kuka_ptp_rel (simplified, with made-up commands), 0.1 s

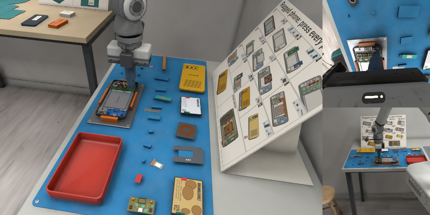R joints -28 47 103 0 30 -44, 531 250 35, 0 0 -100, 95 -31 0, 0. Torso joints 545. Camera 502 -311 407, 17 75 -64, 98 -18 5

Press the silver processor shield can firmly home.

PTP_REL {A1 0.01, A2 0.39, A3 -0.12, A4 0.00, A5 -0.26, A6 -0.01}
GRIP(0.3)
